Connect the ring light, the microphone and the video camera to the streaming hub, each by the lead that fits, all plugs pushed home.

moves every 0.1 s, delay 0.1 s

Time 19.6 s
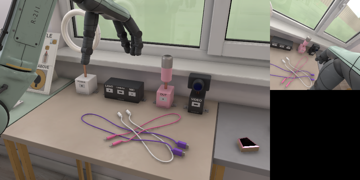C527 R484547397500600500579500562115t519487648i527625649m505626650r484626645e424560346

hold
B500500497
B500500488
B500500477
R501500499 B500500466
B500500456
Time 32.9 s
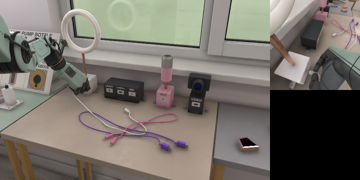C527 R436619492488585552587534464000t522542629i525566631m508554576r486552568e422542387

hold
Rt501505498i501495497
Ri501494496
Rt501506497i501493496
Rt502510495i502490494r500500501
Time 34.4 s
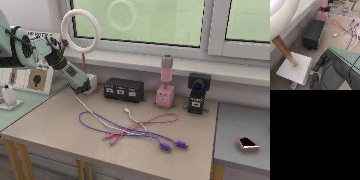C527 R437619494488585551587534463000t521543628i524567632m508554576r486552568e422539390

R503498508
R503498508
R502498508
hold
hold
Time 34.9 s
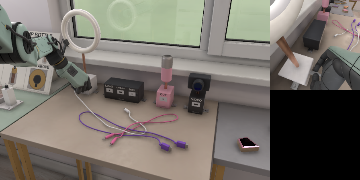C527 R437619495488585551587534463000t520543628i524567632m508554576r486552568e422537392

R500498501
R499498498
R499498497
hold
hold
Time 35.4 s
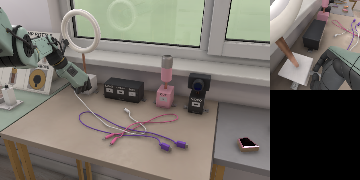C527 R437619495488585552587534464000t521543629i524566632m508554576r486552568e422539390

hold
R500499499t502510495i502489493
Rt500499500i500499500
Ri500501500
Rt500499500
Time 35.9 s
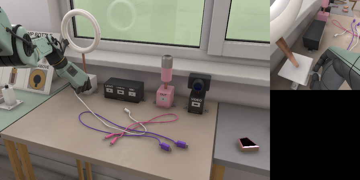C527 R437619495488585552587534464000t521542629i524567633m508554576r486552568e422539390

Rt500499500i500501500
Rt500498500i500501500
R500500500t500495500i499506499m500500501r500500501
Rt501492500i499511498m500499506r500498505
Rt501495500i499508499m500498509r500499506
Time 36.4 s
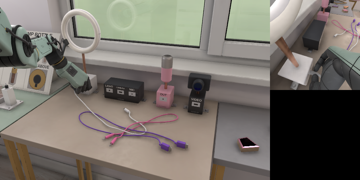C527 R437619495488585552587534464008t521537629i524574631m508553578r486551569e422539390

Rt501499500i500503499m500498509r500499506
R500498500m500500507r500499506
R501492499r500498505
R503486497m500501502r500499504
R508486493502498501500m500500501
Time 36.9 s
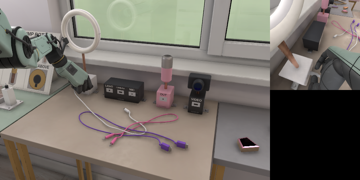C527 R438615494488585552587534464010t522536629i524577630m508552588r486548579e422541388

R514490489504496502500m500500501
R520494485506493501500
R527498481506488501500
R532501478506485501500
R535502476505482499500
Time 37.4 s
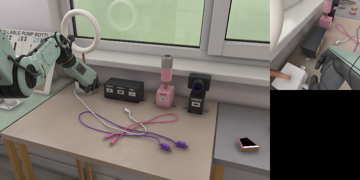C527 R449612486477579556590539483010t522536629i524577630m508552589r486548580e430556369

R536504475503479496500
R536505477502478495500
R534505478502478493500
R533505478502478492500
R533505477502479490500
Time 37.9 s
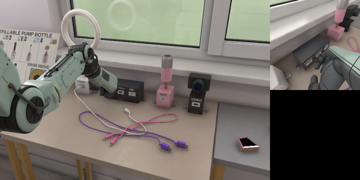C527 R468614473463581546593529523010t522536629i524577630m508552589r486548580e438563352

R534504477503480488500
R535505476503481488500
R537506473502482486500
R536507473502486487500
R531507477501491490500
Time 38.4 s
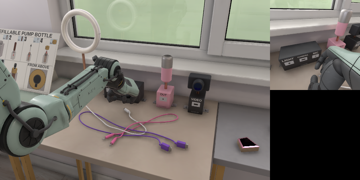C527 R488618458468587538583506555010t522536629i524577630m508552589r486548580e442566341

R523509483500495493500
R515511490500497496500
R507510495500499498500
hold
hold
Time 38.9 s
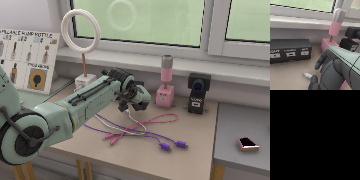C527 R496622453472589536580500560010t522536629i524577630m508552589r486548580e443567339

hold
R500500500
R499502502
R496507506
R494511507
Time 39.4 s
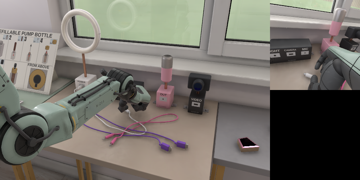C527 R495624454472589536580500560010t522536629i524577630m508552589r486548580e443567340

R495512505
R498510502
R499508500
R500507500
R500505500
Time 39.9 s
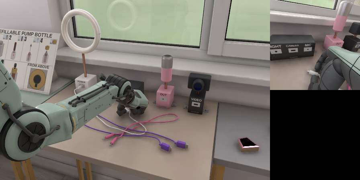C527 R493629456472589536580500560010t522536629i524577630m508552589r486548580e443566341

hold
hold
Rt500501500i500499500
Rt500504500i500495500
hold
Rt500503500i500495500
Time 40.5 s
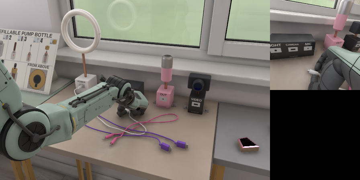C527 R493629456473589536580500559005t522539629i524573630m508552589r486548580e443566341

Ri501495500
Rt500501500i501495500
Rt500503500i501495500
R500499500t500504500i500495500
Rt500500499i500499499
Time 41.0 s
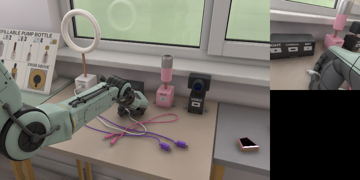C527 R493629456473589536580500559000t522541629i525567631m508552589r486548580e443566341

Rt500502498i500498498m500500498r500500498
Rm500500496r500500496
hold
R500500500m500500496r500500496
Rm500500497r500501497
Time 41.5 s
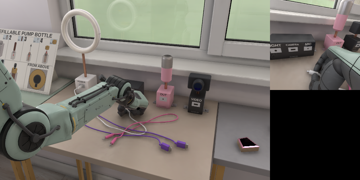C527 R493629456473589536580500559000t522541628i525567630m508552585r486549575e443566341

hold
Ri501497499m500500499
R500496500t501504499i501496499m500500498r500501498
R499491500m500500497r500501497
R496487502500502500500i500496498m500500497r500501497
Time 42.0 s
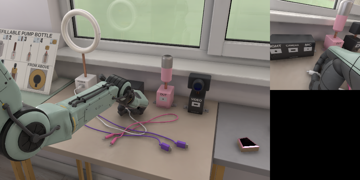C527 R493627456473589537580500559000t522542628i525566631m508553581r486550571e443566341

R492486504500505500500t501505499m500501497r500501498
R487488506500510500500m500501497r500501498
R484491508501515501500t501506498i501495498
R483493509501518501500t501507497i501494497m500500498
R483496508501518500500i502493496r500500499
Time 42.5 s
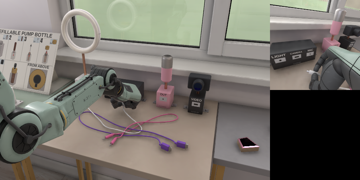C527 R487621459481588542592501540000t522542629i525566631m508554577r486552569e438567340

R484497507502518500500t501508496i502492495
R484498507502519500500t501509496i502491495
R484498509501521500500
R483498510501522501500m500501499
R481498512502524500500
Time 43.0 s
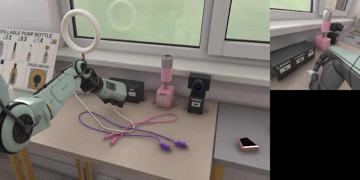C527 R478620464498587549600500503000t522542629i526566631m508554576r486551568e434566347

R479499513502526500500
R479498514502524500500
R482498515501519500500
R488499515500513500500
R493500514500508500500
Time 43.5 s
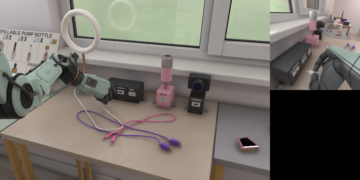C527 R470619472519585549593500464000t522542629i526566631m508554575r486551568e428557366

R497501512t501507496i500492495
R501501510499501501500t501506497i500493496
R502500507t501504498i500496497
Ri501496498m500500501
R500500500500500500500
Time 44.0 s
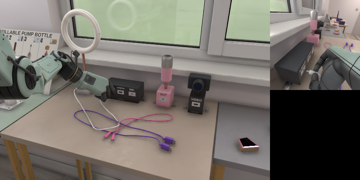C527 R469620476520585548592500461000t522542629i525566631m508554576r486551568e428553374

Rm500499501
hold
hold
R501500501
R502499503500501500500
R502498505499501501500
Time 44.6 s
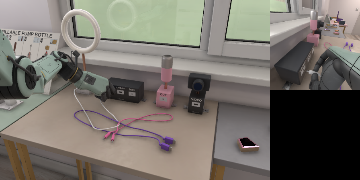C527 R470620476521585548592500461000t522542629i525567631m508554577r486551568e428552375

R502499505499501501500
R501500505
R501500504
R501500503
R501499503
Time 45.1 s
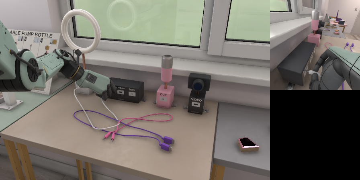C527 R470620479521586547592500460000t522542629i525567631m508554577r486551568e428550378

R501499503
hold
Ri501494497
Rt501505498
Rt501506498i501493496
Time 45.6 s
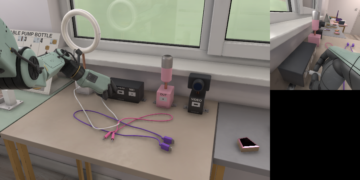C527 R471620479521586547591500460000t522542628i525567631m508554577r486551568e429549379

Rt502507497i502492495m500501499
Rt502510496i502489494
Rt503516492i503484490m500500501r500500501
Rt503519490i503481488m500499501
R500499502r500500499
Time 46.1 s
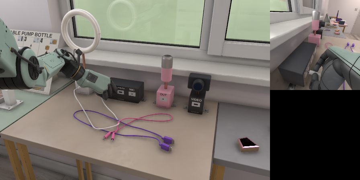C527 R471620479521586547591500460000t522543629i525567631m508554577r486551568e429549379

R501499504t503519490i504480487m500500499r500500499
R501499505
R501499506
R502499506
R502498507
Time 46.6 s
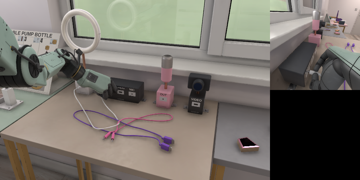C527 R471620480521586547591500460000t521543629i524567631m508554576r486551568e429548380

R502498507
R502498508
R503498509
R503498510
hold
